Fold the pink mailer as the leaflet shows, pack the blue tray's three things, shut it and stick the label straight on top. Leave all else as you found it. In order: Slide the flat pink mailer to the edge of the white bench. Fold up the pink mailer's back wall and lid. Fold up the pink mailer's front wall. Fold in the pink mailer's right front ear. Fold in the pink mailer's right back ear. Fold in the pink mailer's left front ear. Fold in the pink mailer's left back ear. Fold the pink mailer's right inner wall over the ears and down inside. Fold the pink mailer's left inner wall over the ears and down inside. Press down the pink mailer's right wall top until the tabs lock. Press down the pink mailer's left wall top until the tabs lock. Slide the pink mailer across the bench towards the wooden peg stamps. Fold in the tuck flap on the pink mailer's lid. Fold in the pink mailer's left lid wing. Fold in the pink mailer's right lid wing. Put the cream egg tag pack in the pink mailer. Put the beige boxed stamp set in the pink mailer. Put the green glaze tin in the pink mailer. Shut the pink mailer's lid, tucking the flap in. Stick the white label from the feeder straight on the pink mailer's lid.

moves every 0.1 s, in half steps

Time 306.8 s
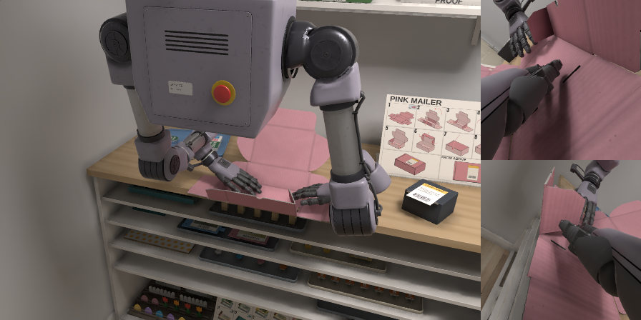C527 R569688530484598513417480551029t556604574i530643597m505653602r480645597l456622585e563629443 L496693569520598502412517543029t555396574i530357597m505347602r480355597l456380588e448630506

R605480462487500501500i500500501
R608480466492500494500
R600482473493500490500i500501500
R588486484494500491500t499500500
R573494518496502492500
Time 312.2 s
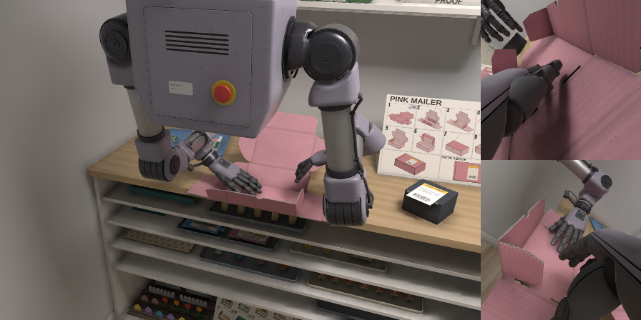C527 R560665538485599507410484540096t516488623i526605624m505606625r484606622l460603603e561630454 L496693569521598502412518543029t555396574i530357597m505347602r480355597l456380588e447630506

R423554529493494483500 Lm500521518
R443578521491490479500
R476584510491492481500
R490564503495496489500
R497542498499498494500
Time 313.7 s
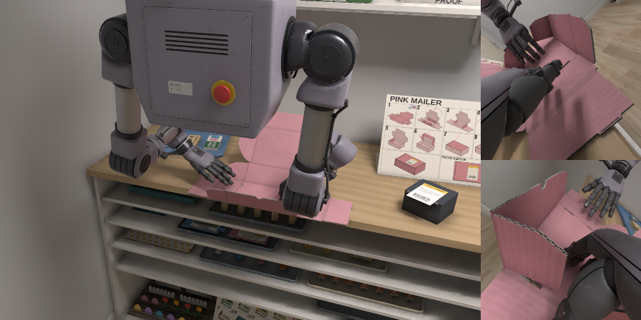C527 R551682542497600502406497535096t515488623i526606624m505606625r484606622l460602603e539631466 L470686576518598503410515541025t555396574i530359600m505353609r480355597l456380588e427629510

L419490521
Rm500500502 L431490505496490499500m500496495
L433490487493480500500
Rt499500500m500500502 L430492468490472500500m500499499
L431492451487466498500
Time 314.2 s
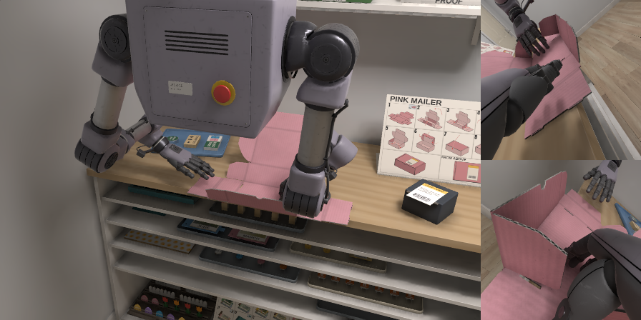C527 R551682542497600502406497535096t515488623i526606624m505606626r484606622l460602603e540631466 L452683574518598500405518526029t555396574i530357597m505347602r480355597l456380588e406623508

L440494440488464496500
L453496432491466496500
L465500419495466497500
Rm500501501 L471502406498466496500
L479504392501466496500
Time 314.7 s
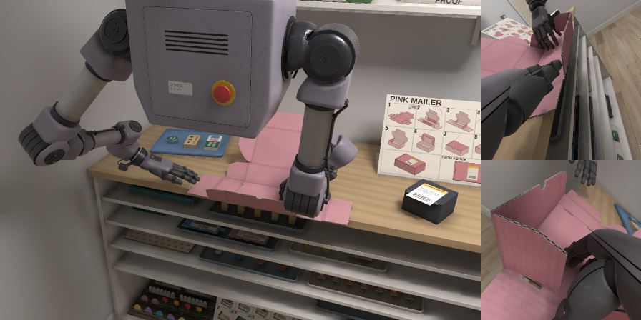C527 R551682542497600502406496535096t515488623i526606624m505606626r484606622l460602603e540631466 L442682554522598501403522494029t555396574i530357597m505347602r480355597l456380588e381609490

L488504389501470496500
L500506397501476496500
L511508408501484498500
L536512425501494498500
Rt499501500m500501501 L567516430
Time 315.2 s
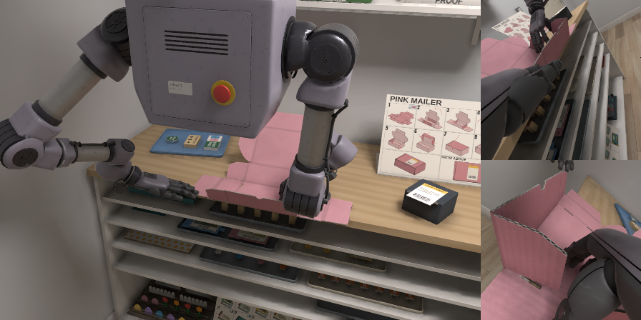C527 R551682542497600502407497535096t515487623i526606624m505606626r484606622l460602603e540631466 L446684530524597505405524480029t555396574i530357597m505347602r480355597l456380588e377600467

L567514447500500500500
L537508475
Rm500500501 L506502495
hold
hold
hold
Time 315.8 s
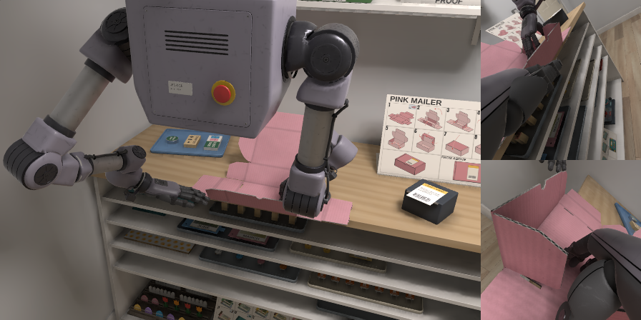C527 R551682542497600502407497535096t515488623i526606624m505607625r484606622l460602603e540631466 L454686525523597505405524480029t555396574i530357597m505347602r480355597l456380588e390606456

hold
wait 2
R499518494 L533532499500502500500
R501518491t500502500 L564560499500504500500
L570552515500506497500
R499518492t500502500 L534520539500508500500
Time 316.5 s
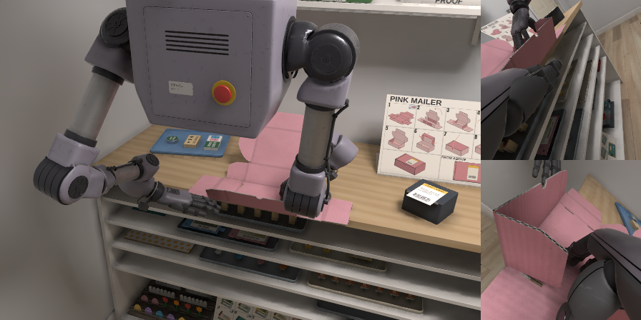C527 R552682542498600502407498536096t515490623i526606624m505610625r484606622l460602603e540631465 L464694526524597504405525482029t555396574i530357597m505347602r480355597l456380588e406615454

Rt500501500m500497501 L500488573500508500500
L489470595500508500500
Rt501503501m500497501 L497466608500512500500
Rm500496501 L525474603500516500500r500499499
L557482589507520500500
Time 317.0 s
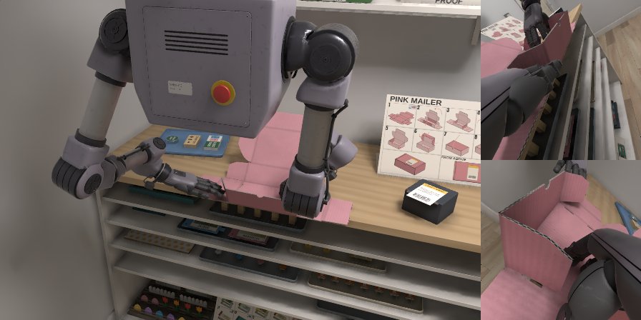C527 R552682542498600502407498536096t515489622i526606624m505608625r484606622l460602603e540631465 L466689548525597502403525492028t555396574i530357597m505348604r480356598l456380588e407624475

Rm500496502 L578490573514520500500m500498498
Rt501504501m500496502 L597498549517518500500m500498498
L605504532519516501500
Rm500495502 L604510505520514499500
L589518478521512498500l500501500
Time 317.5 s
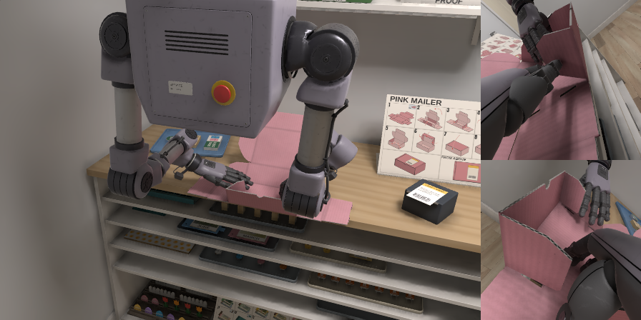C527 R552682542498600502407498535096t515489623i526606624m505609624r484606622l460602603e539631465 L490688561526596512404525511029t555396574i530357597m505346601r480356598l456380588e435631484

Rt501503500m500494502 L556518466517508497500
Rm500493502 L521514471
Rm500492503 L489506487499502502500l499496495
L469498505489502505500t501501501
Rt502504501m500491503 L437488524477502508500
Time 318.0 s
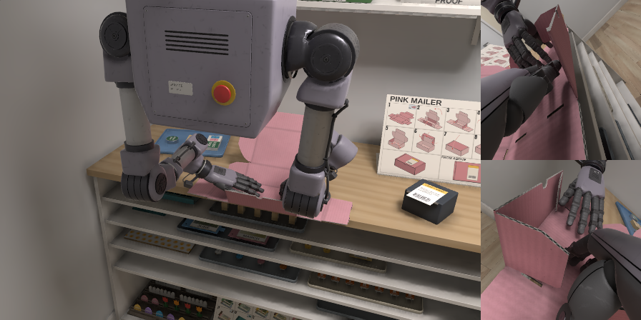C527 R552682542498600502407498535096t515489622i526606624m505609625r484606622l460602603e540631465 L495691557527595516404524516029t555396574i530357597m505346601r480356598l456381589e442631481

L407484537469502510500
Rm500490502 L393482540471502509500t502501500
L397482538483502507500t501500500
L400486537493504507500t500500499
Rm500490502 L405488541497506508500
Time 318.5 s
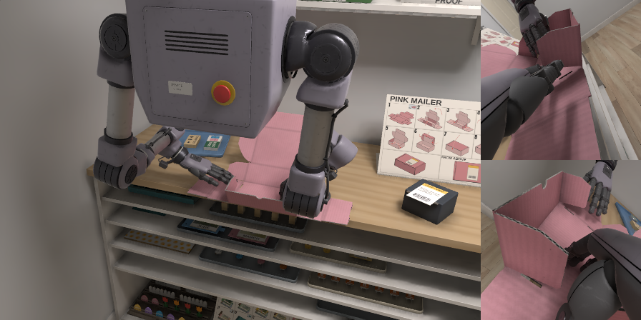C527 R552682542498600502406497535096t515488622i526606624m505608625r484606622l460602603e540631465 L471686566520598497403520514030t556397575i530357597m505346601r480356598l456380588e419629498

L413486544500510507500
Rt501504501 L424480549502512504500
L439468565499518494500
Rm500490502 L457460578496524485500
L480468557496518488500m500501500
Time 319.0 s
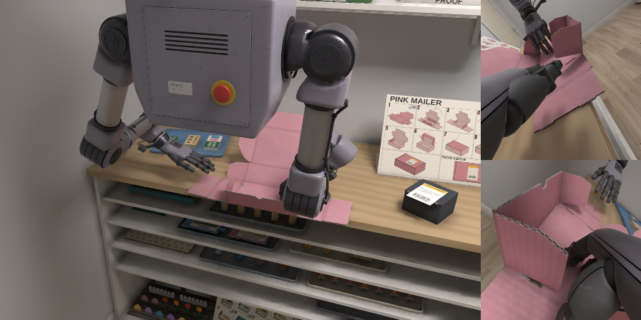C527 R551682542498600502407497535096t515488622i526606624m505607625r484606622l460602603e540631465 L454680581521598494406522527030t556396574i530357597m505346601r480356598l456380588e408622517

Rm500489502 L492486521
hold
Rm500489503
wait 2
L500502497
hold
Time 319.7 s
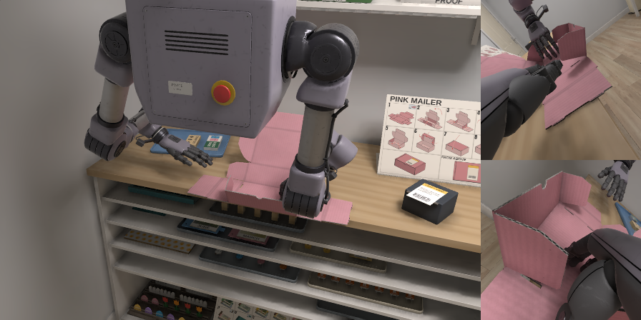C527 R551682542498600502406497535096t515488622i526606624m505607625r484606622l460602603e540631465 L453678584523597492408524530030t556396574i530357597m505347602r480356598l456380588e408621521

hold
Rm500488502
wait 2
Ll499497497
Lt510507504i499504505m500502503
Rm500487502 Lt522531520i498514514m500513511r501505506l500499499
Lt515561538i497524520m500529519r502516514l501506507
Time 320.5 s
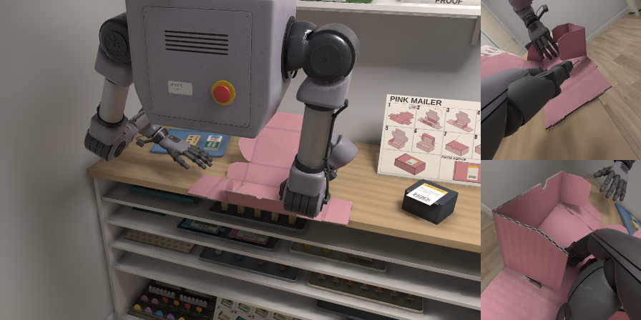C527 R551682542498600502406497535096t515488622i526606624m505607625r484606622l460602603e540631465 L453678584523597492408524530037t572412585i529365606m505355609r480358601l456378586e408621521

Lt482585546i496531521m500532518r503524517l503511512
Lt441586532m500527512r503526515l503514513
Rm500487503 Lt448558514i498514507m500519506r502522510l503514511
Lt465530499m500513502
Lt487512497r501507503l501506504
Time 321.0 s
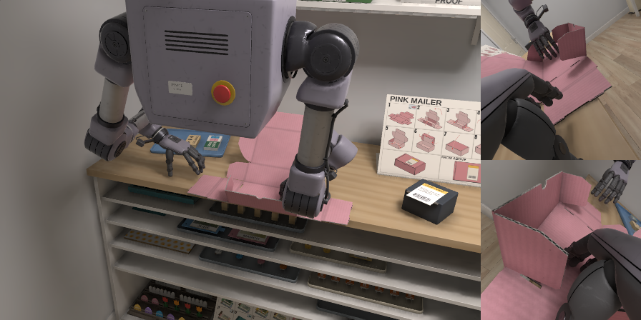C527 R551682542498600502406497535096t515488622i526606624m505607625r484606622l460602603e540631465 L453678584523597492408524530096t520509624i526394624m505393625r484392621l460396602e408621521

hold
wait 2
Rm500486502 Lt499500500
L500500497498498499500t499499500i500501500m500501500r500501500
L509478494488470489500t499496501i500504501m500504500r500505500l501503501
L523444492473430479500t500490503i499506502m500506501r501507500l501505502
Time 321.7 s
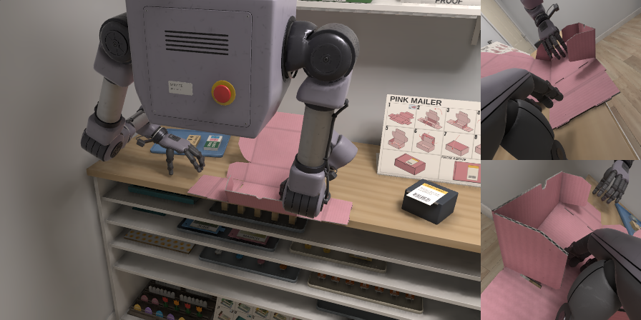C527 R551682542498600502406497535096t515488622i526606624m505607625r484606622l460602603e540631465 L455675584528596491406529516096t515510624i526397625m505396625r484396622l461400604e406620519

L534428490461406472500t500497501i500503501m500501500r500503500l500501501
Rt500504501 L540432492459402468500t500497500i500504500m500502500r500501500
L543446498460408469500t500498500i500502500m500505500r500504500l500501501
L542456500464416472500t500497500i500500499m500505500r500505500l500501501
L544468507469430475500t500496500i500501498m500505500r500505500l501504502
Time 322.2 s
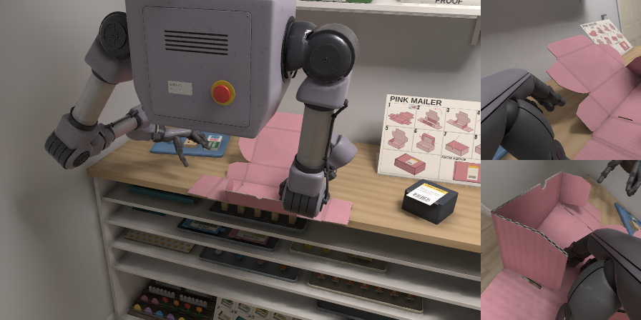C527 R551682542498600502407497535096t515488622i526606624m505606625r484606622l460602603e540631465 L466660584556582494435540436085t515503625i525405627m505403625r485403621l461402605e391617500

L546476511472442478500i500502498m500505500r500505500
L547482516476456483500t500497500i500503498m500505500r501506500l501504502
L545488520479466485500t500497500i500499499m500505500l501504502
L546494525483476490500t500497500i500502500l501504502
L544498528486488492500t500496500i500503500m500501500r500499500l500502501
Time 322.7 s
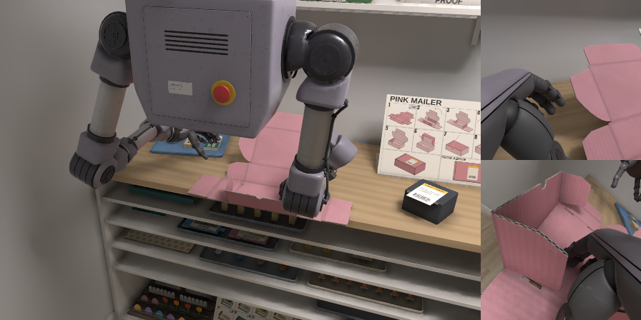C527 R551682542498600502407497536096t515488622i526606624m505606625r484606622l460602603e540631465 L478656589568574498464531412075t515498625i525408626m505409625r485409621l463409608e408626491

L549512549489500495500t500501500i500501500m500499500r500499500
L553532577492510497500t500501500m500499500
L559552593496518499500
L560566592496524499500t500501500i500499500m500499500r500499500l500499500
Rm500487503 L568572553497526493500t500502500i500498500m500498500r500498500l500498499
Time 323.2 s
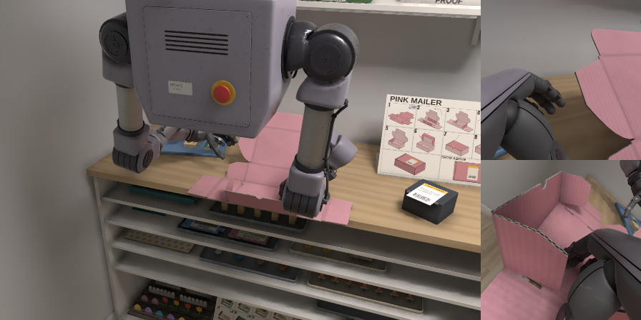C527 R551682542498600502407497535096t515488622i526606624m505606625r484606622l460602603e539631465 L493667609569571485454527416076t515499625i525408626m505408625r485408621l463409608e428628515

L577572508498524489500
L569560478495522489500t500504500i500496500m500495500r500496500l499496498
L547532475492522494500t500501500i500498500m500498500r500498500l499496499
L521512473486522502500t500504500i500496500m500495500r500495500l499494497
L506502467479524512500t500502500i500498500m500498500r500498500l499496498
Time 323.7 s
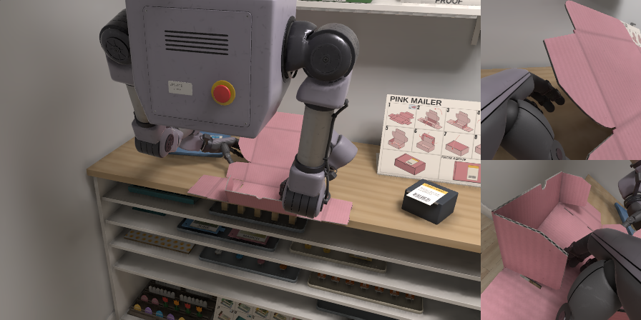C527 R551682542498600502407497535096t515489622i526606624m505607626r484606622l460602603e540631465 L506677604567565465438524425086t515503625i525403626m505403625r485403622l462405607e441623529

L496500458476522517500t500505500i500495500m500495500r500495500l499495498
L495496455478520517500t500502500i500499500m500499500r500499500l500499500
L497496446479510512500i500501500
Rm500487502 L500490444479498505500t501501500i500501500l500499500
L505490445483486500500t501499500i500502500m500504500r500504500l500501500
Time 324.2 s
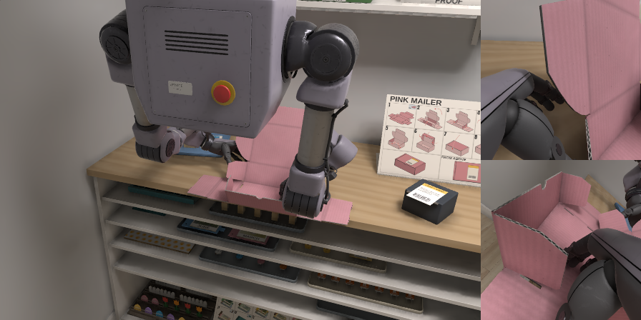C527 R551682542498600502407497535096t515489622i526606624m505606626r484606622l460602603e540631465 L505675591557563448431503428089t514505625i525401626m505401625r485401622l461403606e442625525

L505492452487482498500t501498499i500504500m500504500l501503501
Rm500487502 L505496462491482499500m500505500r500505500l501504502
L501500471494486501500t501498499i500504500m500504500r500504500l500502501
L502502477497488500500t501496500i500504500m500505500r500505500l500502501
L501502481497490500500t501495500i500504500m500504500r500504500
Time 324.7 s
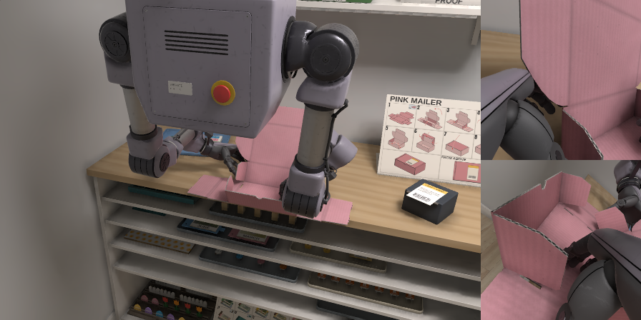C527 R551682542497600502407497535096t515488622i526606624m505606625r484606622l460602603e540631465 L506674583564560452441499419077t515500624i525408626m505408625r485409622l463409609e440630511

L501502481499490502500t501494500i500504500m500505500r500505500l501504501
L500504483499490502500t500495500i500504500m500504500r500504500
L502504484500492500500t500495500i500504500m500505500r500505500l501504500
L500504486502492501500t501495500i500504500m500504500r500504500l501503500
L500504486503492500500t501495500i500504500m500505500r500504500l501504500
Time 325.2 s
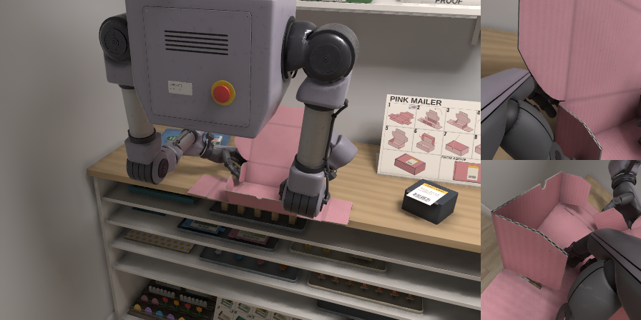C527 R551682542498600502407497535096t515488622i526606624m505606625r484606622l460602603e540631465 L506674580567561458448498415064t514493624i524414626m505415625r486415622l464416609e440631503

L502506484503490500500t501495500i500504500m500503500
L502506484507488497500t501487500i500506500m500504500
L503506482511486495500t502470495i499515498m500508498
Rm500488502 L504508481520480489500t503463491i499519497m500510498
L506508477532474483500t502476494i499514498m500509499r500504500l501503500
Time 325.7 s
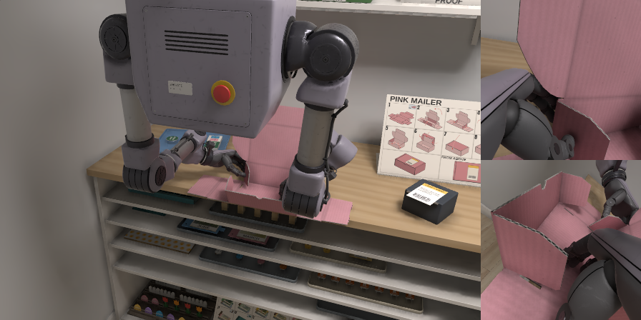C527 R551682542498600502407497535096t515488622i526606624m505606625r484606622l460602603e540631465 L507675577575560474460511409020t516462619i523428624m505426624r486417622l465418609e440632493

L504512473535472481500t500495499m500508500r501513500l502512500
L503512478533474481500t499507504i500504500l503512500
L504508483519480487500t500504502i500501500m500500501r500502500l500502500
L506502487501490491500t501496498m500498500r499493500l499493500
L509494491481502492500t501494497i500501499m500497499r499491500l498492500
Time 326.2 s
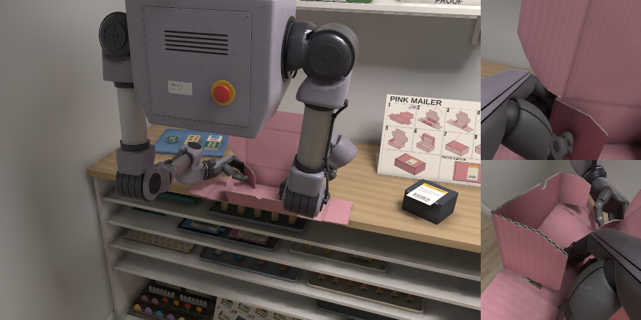C527 R551682542498600502407497535096t515488622i526606624m505606625r484606622l460602603e540631465 L509676574585553496478529407017t516462620i523429625m505430624r487423622l466423610e439631481

L510488497463510491500m500499499r500495500
L509484501454514489500m500499500
L509484501454516489500t501499499i500501500m500499500r500498500l500498500
L507488497461514489500t501503500i500498500m500495500r500495500l499495500
L507492497471510492500t501500500i500501500m500499500r500499500l499496500
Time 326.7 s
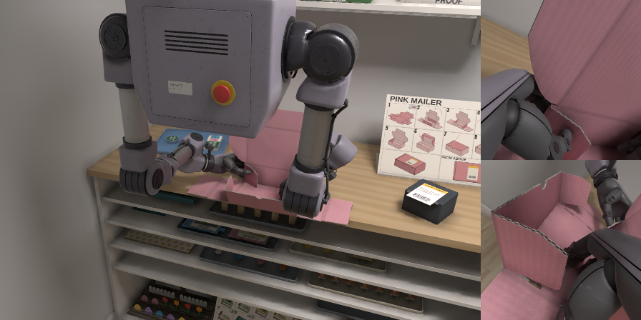C527 R551682542498600502407497535096t515488622i526606624m505606625r484606622l460602603e540631465 L511672574587539469468497405020t516461619i523427624m505426624r486417622l464417610e439632489

L507496497483504493500t500503500i500499500m500497500r500498500
L510500497490502493500t499510504i500497501m500498502r500501500
L512502496494500491500t499515506m500501502r500504500l501503500
L513502499495500489500t499509504i500500501m500499501r501507500l501507500
L513502499498498489500t501494499i500505499m500501499r501510500l502509500
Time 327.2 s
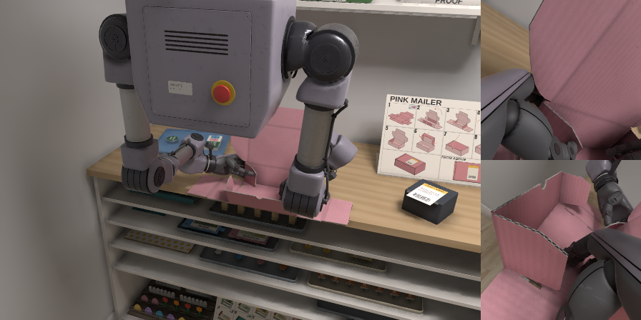C527 R551682542498600502407497535096t515488622i526606624m505606625r484606622l460602603e540631465 L514671574589530465466492406035t515474624i523424626m505424625r486422622l465421610e440632492

L510502500501498488500t502478493i499509499m500502499r501508500l502509500
Rm500489502 L510502500501498488500t503476492i499510498m500505499
L507502500501500491500t501487496i499509499r500503500
L507502500502500494500t500496499i499510498m500505499r500504500l501504500
L506502499501500496500t499500501i499509498m500504499r500504500
